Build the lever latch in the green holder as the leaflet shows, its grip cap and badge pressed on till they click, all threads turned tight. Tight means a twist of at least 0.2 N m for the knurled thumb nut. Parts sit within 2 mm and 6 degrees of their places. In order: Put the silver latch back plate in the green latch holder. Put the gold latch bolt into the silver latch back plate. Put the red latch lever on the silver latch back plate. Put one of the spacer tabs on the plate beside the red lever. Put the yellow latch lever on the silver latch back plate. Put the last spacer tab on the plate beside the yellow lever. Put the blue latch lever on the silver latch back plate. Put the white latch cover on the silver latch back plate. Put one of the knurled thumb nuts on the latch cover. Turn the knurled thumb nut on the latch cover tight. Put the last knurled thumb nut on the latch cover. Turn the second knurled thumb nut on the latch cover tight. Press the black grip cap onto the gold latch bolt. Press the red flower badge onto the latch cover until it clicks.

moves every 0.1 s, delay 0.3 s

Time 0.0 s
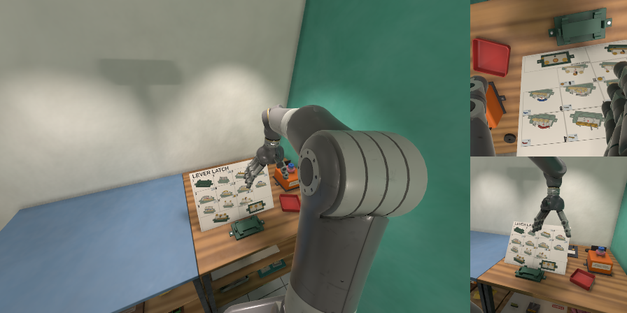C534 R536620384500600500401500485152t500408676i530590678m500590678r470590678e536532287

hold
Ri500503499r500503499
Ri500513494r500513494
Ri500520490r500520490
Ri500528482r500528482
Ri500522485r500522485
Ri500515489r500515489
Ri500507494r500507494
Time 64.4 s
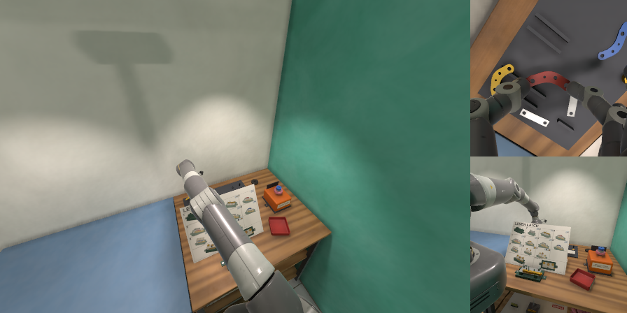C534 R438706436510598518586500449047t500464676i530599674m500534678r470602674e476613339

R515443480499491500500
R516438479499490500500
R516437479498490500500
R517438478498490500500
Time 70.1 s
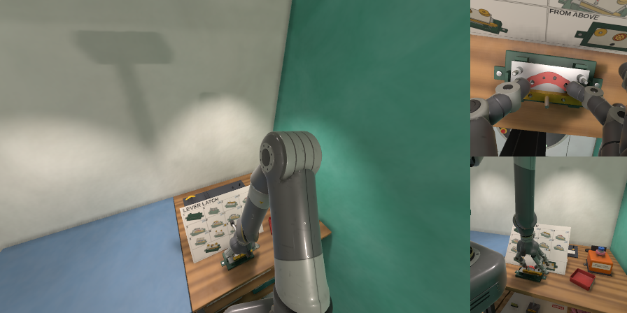C534 R505710348489597520588501548047t500464676i530596676m500534677r470602674e528546318

R501500499500501500500
hold
hold
R500500501
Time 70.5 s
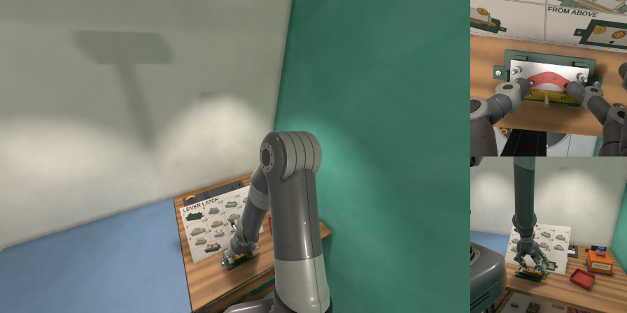C534 R505710348489597520588501547047t500464676i530596676m500534677r470602674e528546318

hold
R500502500
R500504499
R500504499
hold
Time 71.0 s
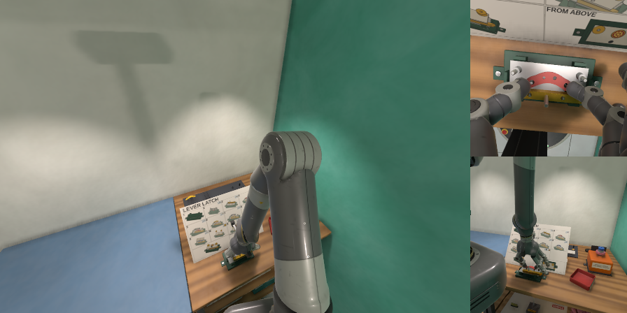C534 R505710348489597520589501546047t500464676i530596676m500534677r470602674e528546318

hold
R500498501499500500500
R500493502498499500500
R499493502
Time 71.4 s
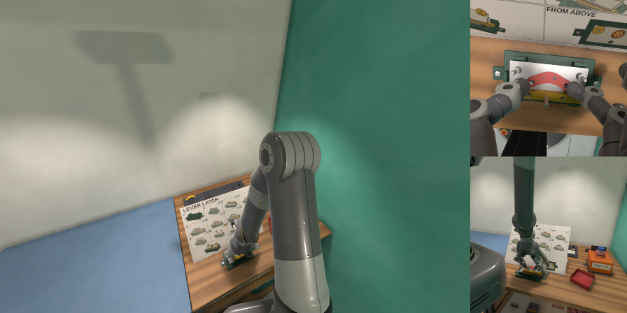C534 R505710348489597520589500547047t500464676i530596676m500534677r470602674e528546318

hold
hold
hold
R501501498503500501500
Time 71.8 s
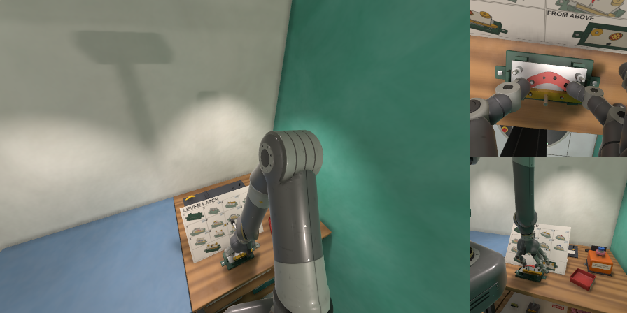C534 R505708348489598519588501547047t500464676i530596676m500534677r470602674e527545316

R501501498504500502500
hold
hold
hold
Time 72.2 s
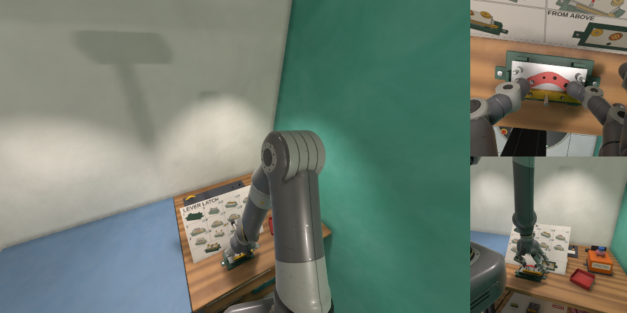C534 R505708348488597521588501547047t500464676i530596676m500534677r470602674e529545316

hold
hold
hold
hold
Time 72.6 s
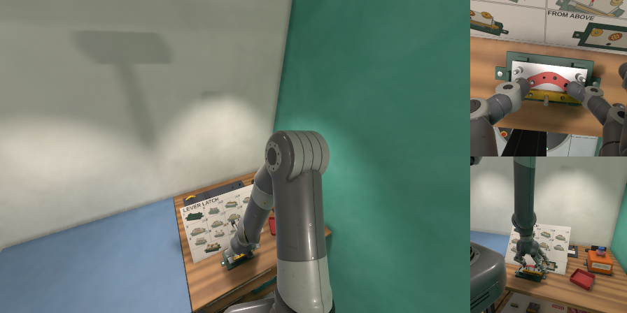C534 R505708348487597522588501547047t500464676i530596676m500534677r470602674e531545317

hold
R500501499
hold
R500500499500501500500
R500500499
hold
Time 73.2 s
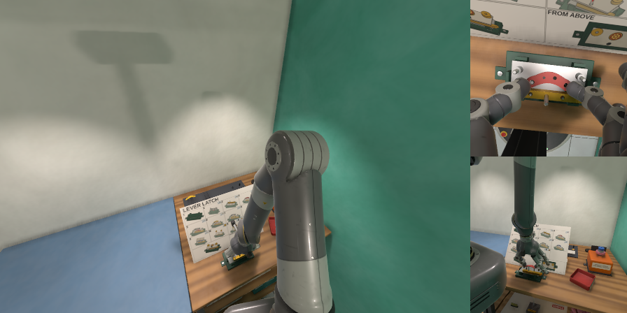C534 R505709348487597522588501547047t500464676i530596676m500534677r470602674e531545317

R500501500499500500500
hold
hold
hold
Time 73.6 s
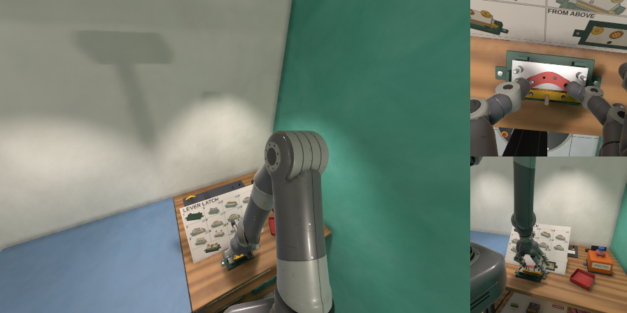C534 R505709348487597522588501547047t500464676i530596676m500534677r470602674e531546317

R500501499
R500504499
R500507499
R500507499
R500504499
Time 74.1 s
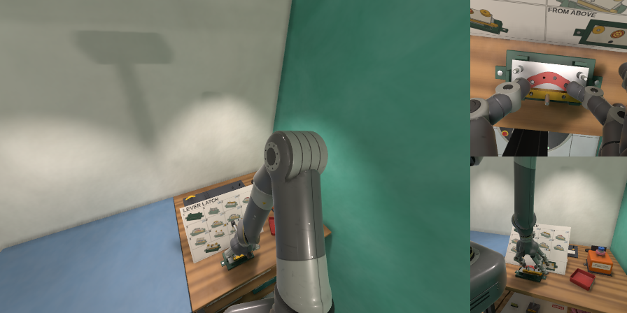C534 R505709347487597521588501547047t500464676i530596676m500534677r470602674e531546318

R500501500
hold
hold
Rt500508498i500502499m500488497r500508495
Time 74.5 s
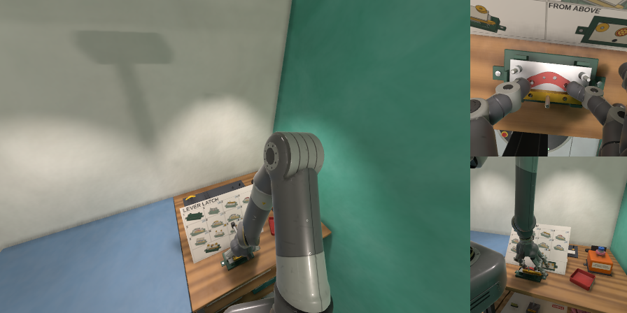C534 R505712347487597521588501547047t500464676i530596676m500534677r470602674e531548320

Rt500502499i500513493m500495499
Rt500496500i500523486m500503500r500516489
Rt500494500i500519488m500506501r500519485
Rt500494500i500516489m500507501
Ri500510491m500505501
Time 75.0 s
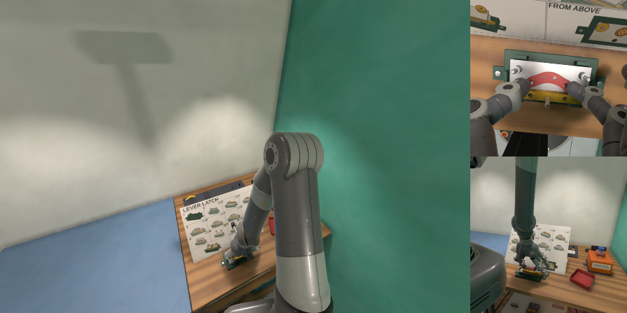C534 R505712347487597521588501547047t500464676i530602673m500534677r470606671e531548321

Rt500498500m500501500r500507494
Rr500503497
R501495500499500499500r500505496
R501485500497500498500i500501500
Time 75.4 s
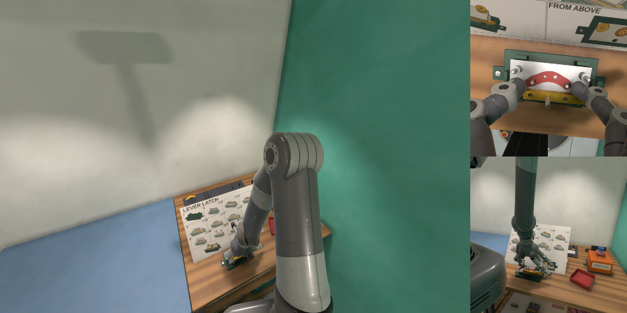C534 R505712347487597521588501547059t500458676i530622659m500540678r470619662e531548321

R499477500496500497500
R497476501495500497500
R497477502494500497500e476486468
R498477503494500497500e483489472
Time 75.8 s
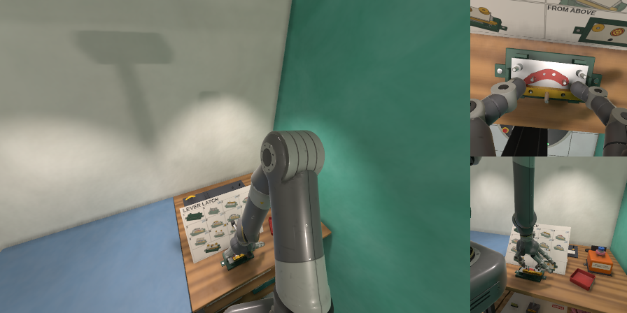C534 R505707347489598518589501546058t500458676i530625656m500540678r470624658e528545316

R497471505495499496500e490489471
R490457513497496496500t500503500i500499501m500495499r500499501
R485446519497495497500t500501500i500500499m500498500r500500499
R482442521497495498500t500502500m500497500r500500499
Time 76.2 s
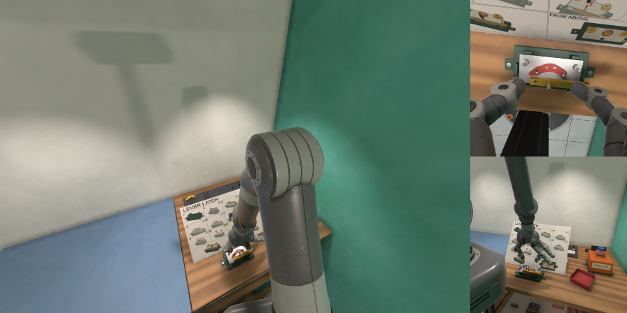C534 R504696348493599511589501546058t500458676i530625657m500540678r470624657e519538302

R481442523498494498500t500506499i500498501m500493499r500497502
R479444525498494497500t500501500i500503497m500499500r500501499
R475448529498494498500t500504500i500503497m500494499r500500501
R470456536498493498500t500500501i500508493m500502501r500502499
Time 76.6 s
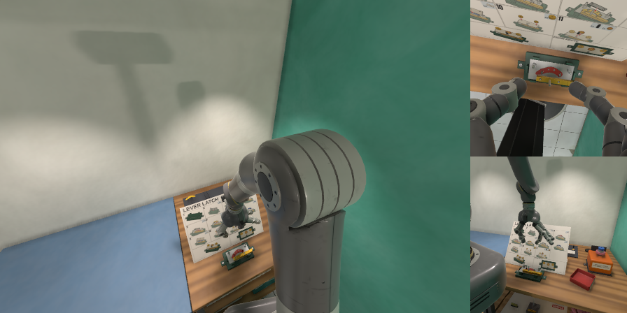C534 R497673356496600507585500553054t500460676i530621660m500537678r470623657e521533287

R466467541498493498500i500505496
R461479546498494498500
R458491548498494498500i500502498
R457502550498494499500
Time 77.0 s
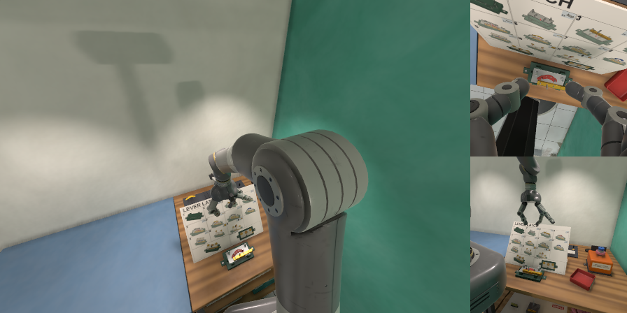C534 R484649372499600504579498562048t500462676i530623659m500534678r470625657e518534289

R459513549499494499500
R463526545499493499500
R466538539499493500500
R472548533499494500500
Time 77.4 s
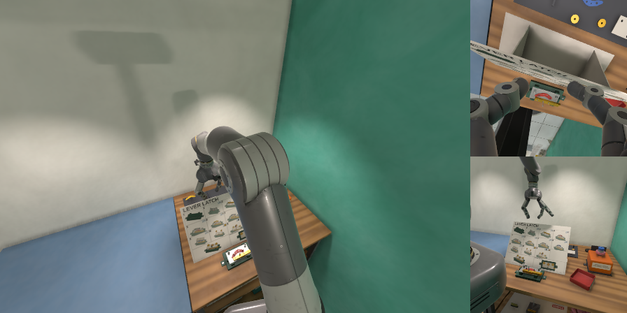C534 R468648390502600501574498568050t500462676i530624657m500535678r470625657e508542303

R478555527499494500500
R481559523500494500500
R483561521500494500500
R484561520499494500500
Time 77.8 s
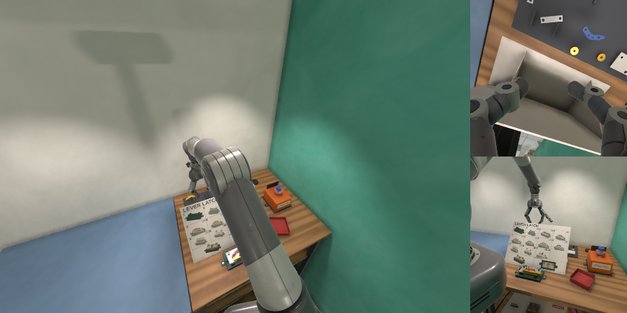C534 R454666406504600498567499575050t500462676i530625657m500535678r470625657e495561323

R486560518500495500500
R489555513500497500500
R493547508500498500500
R497540505501498501500
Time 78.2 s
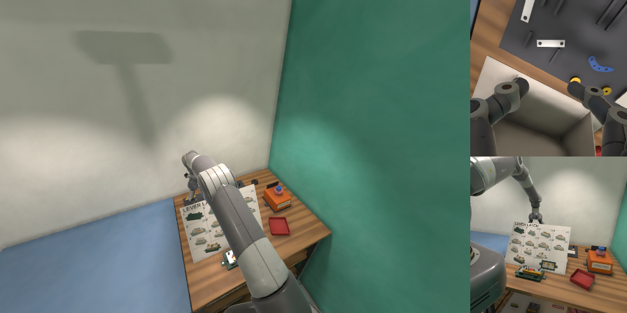C534 R447692415506600495560500580050t500462676i530625657m500535678r470625657e487584336

R499529502
R500514500
hold
hold
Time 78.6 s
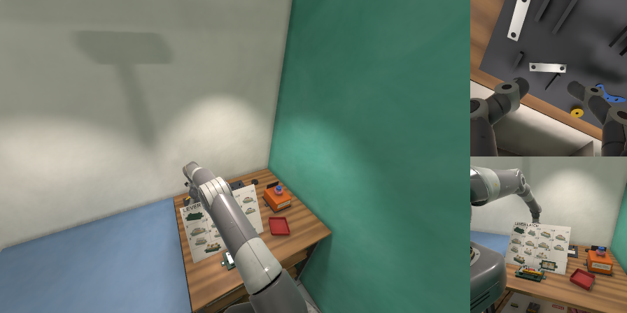C534 R444712418506600495557501582050t500462676i530625657m500535678r470625657e484604342

R501508501
R502516501
R502517500
R501512500
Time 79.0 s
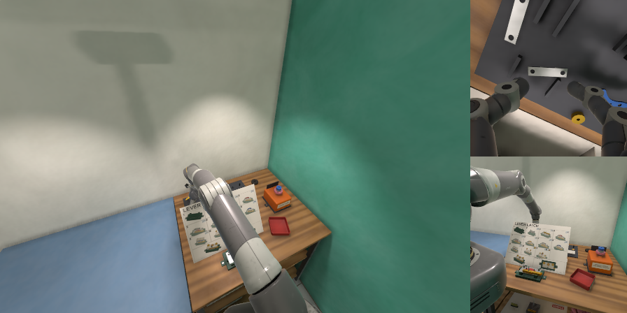C534 R444713419506600496557500582050t500462676i530625657m500535678r470625657e484604342

R500507500
hold
R500502500t500509500m500492500
Rt500502500m500498500
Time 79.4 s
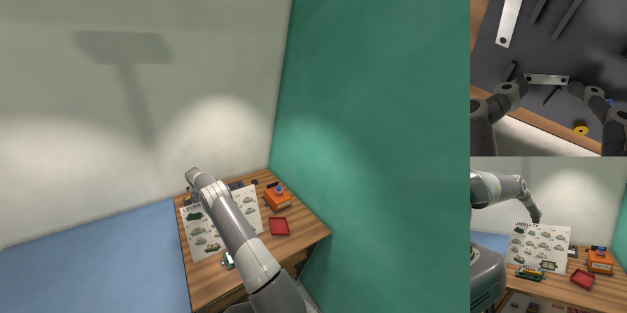C534 R444720419506600496557500582050t500462676i530625657m500535678r470625657e483608343

Rt500505499i500497502m500493499r500499501
Rt500508498i500493506m500488497r500495505
R500499500t500510498i500493506m500487497r500490508
R501494501i500492506
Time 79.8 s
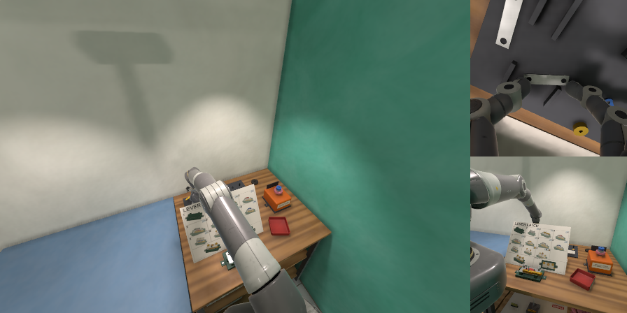C534 R444720419506600496557500582045t500465676i530625657m500532678r470625657e483608344

R500485501i500492506r500492506
R499477500i500492506r500492506
R499474500i500492505r500492505
R500474500i500492505r500492505
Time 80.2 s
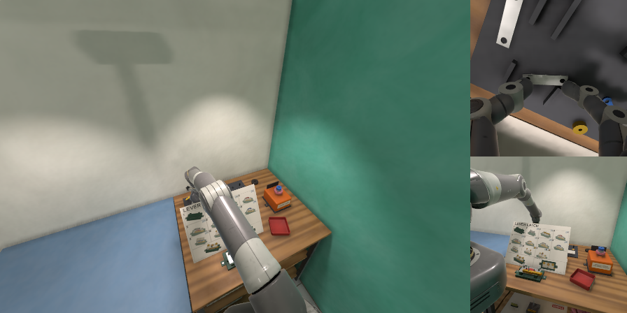C534 R444718419506600496557500582037t500468676i530616664m500528677r470616664e484608343

R500482500i500492505r500493504
R500492500i500492505r500492504
Ri500492504r500493504
Rr500494503
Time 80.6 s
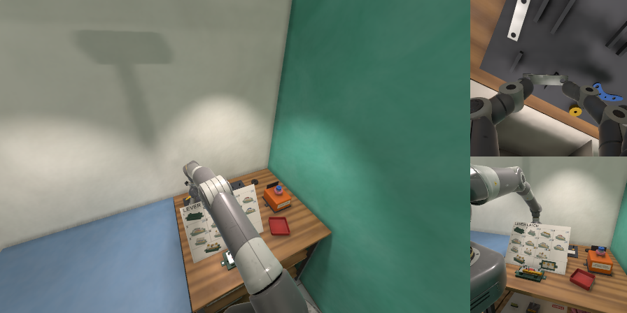C534 R444706419505600496557500582037t500468676i530606671m500528678r470606671e484600342

R500499500r500495502
R502491498500501500500i500496501
R505478494500502500500r500497501
R508461490500503500500
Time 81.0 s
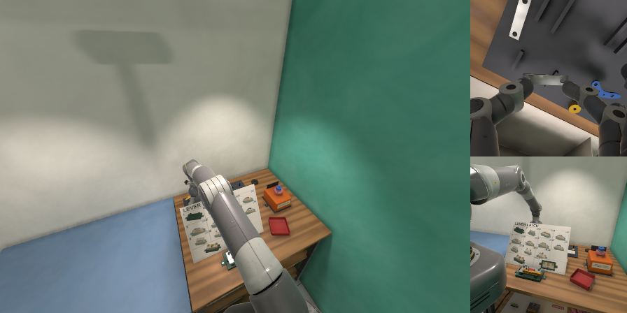C534 R444706419506600496557500582037t500468676i530598675m500528678r470599675e484600341

R512449486500504500500
R514442484500505500500
R514439483499506499500
R514439483499506499500
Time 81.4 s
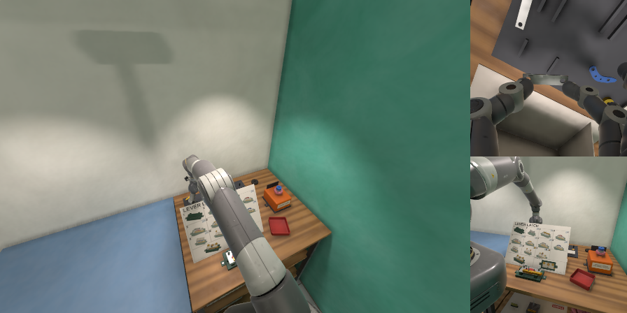C534 R447691415505600496561500580037t500468676i530594676m500528678r470595676e487585336

R515440483499505499500
R518441480499505499500
R521444476499506499500
R527452469498507499500
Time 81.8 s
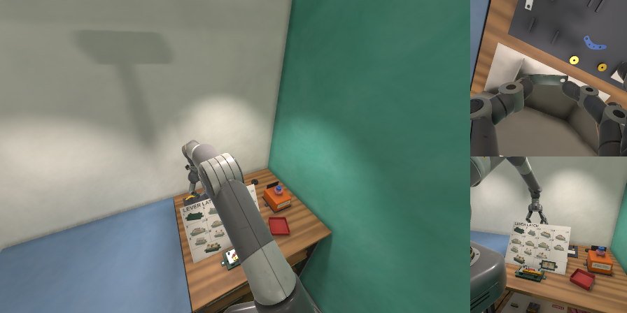C534 R453667408505600496566500575037t500468676i530594676m500528678r470595676e491569328

R533463461498507499500
R538476456499506499500
R541488453499506499500
R542501452498506499500
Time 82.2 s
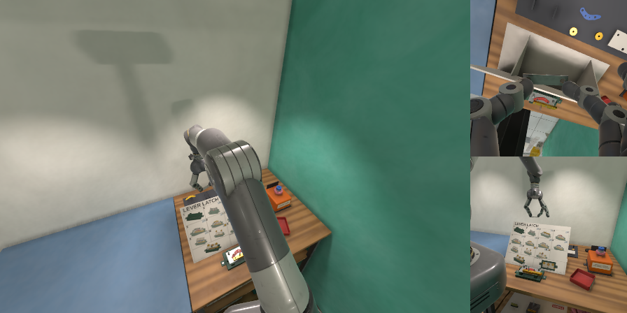C534 R466643394505600496574500567037t500468676i530594676m500528678r470595676e502548310

R541513453498506499500
R538525457499506499500
R533537462499506499500
R527548469499506499500
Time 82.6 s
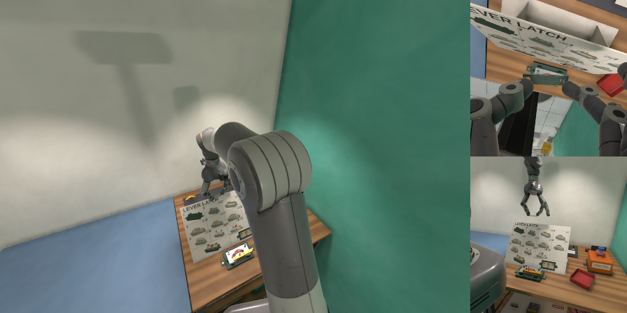C534 R481641376504600495579500561037t500468676i530594676m500528678r470595676e512538296

R522555476499506499500
R518558480499506499500
R516558482500506500500
R516559482500505500500
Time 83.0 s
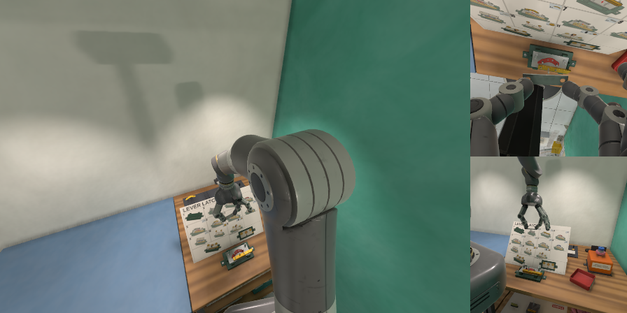C534 R495659360504600494584500554037t500468676i530594676m500528678r470595676e519533288

R515558483500505500500
R512552486501505500500
R509543490501503500500
R505535494
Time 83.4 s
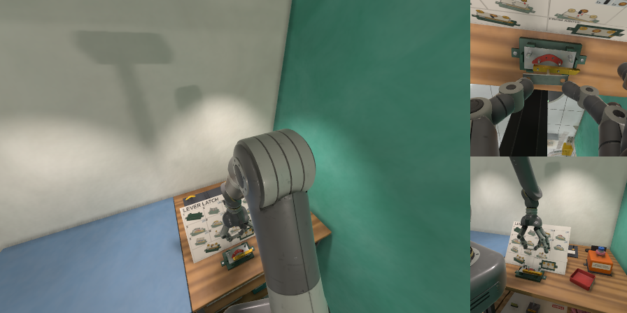C534 R502686352504600492589500546037t500468676i530594676m500528678r470595676e514538297

R502530497501501500500
R501520500
R500508500
hold
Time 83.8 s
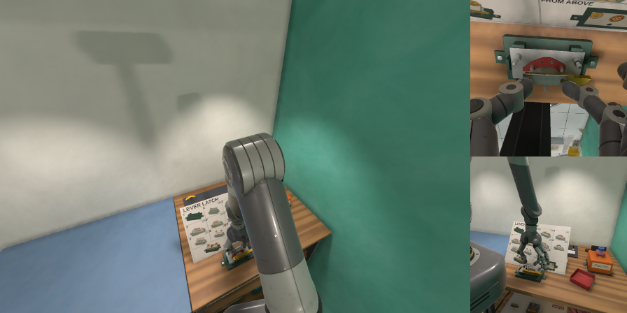C534 R506705348504600492590499543037t500468676i530594676m500528678r470595676e509545310

hold
hold
R500505501499500500500
R500509501
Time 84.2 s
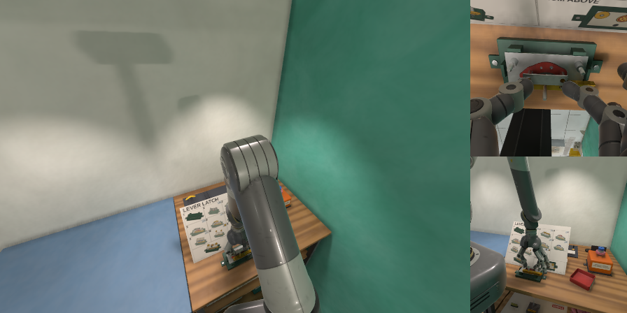C534 R506708348504600493591499542037t500468676i530594676m500528678r470595676e507549315

R500506501499500500500
hold
hold
hold
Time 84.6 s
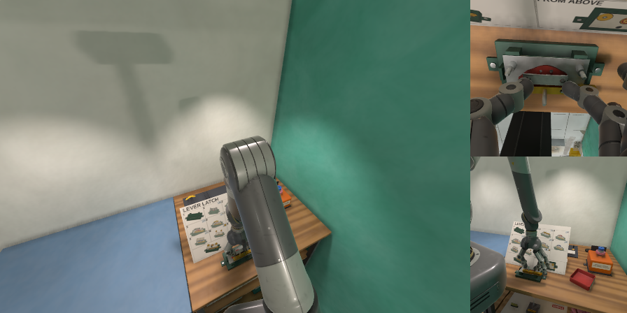C534 R506711348505600491591500542037t500468676i530594676m500528678r470595676e507550316

Rt500506498i500501500
Rt500503499i500508497m500495498r500508496
Rt500499500i500519490m500502500r500520489
Rt500496500i500523486m500506500r500522487
Rt500495500i500519487m500507501r500519487
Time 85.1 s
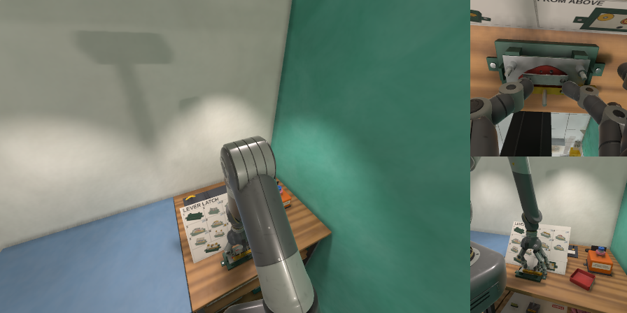C534 R506711348504600491591500542037t500468676i530594676m500528678r470595676e507550317

Rt500494501i500514489r500513489
Rt500496500
Rt500499500i500505496m500501500r500505496
R500499500
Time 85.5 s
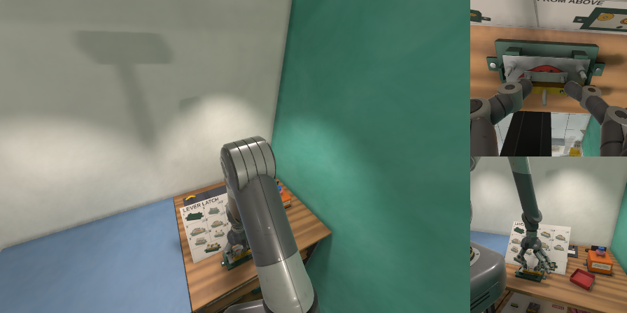C534 R506711348504600491591500542045t500465676i530618662m500533678r470618662e507550317

R500490501
R500478501
R496466503
R490458507501500500500t500496500m500504500
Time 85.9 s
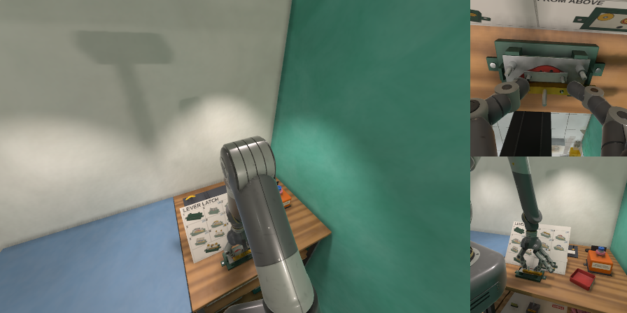C534 R506711348504600491591500542049t500463676i530625657m500535678r470625656e507550317

R478456515502499501500t500495500m500505500
R466456521503499502500
R461457525503499502500
R459457525503499502500
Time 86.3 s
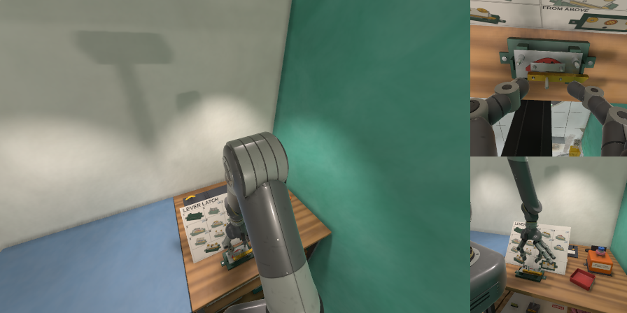C534 R504697350504600492591499542050t500462676i530625657m500535678r470625657e509543306

R459457525504499502500
R460456525504499502500
R460457525504499503500
R459458526504499503500
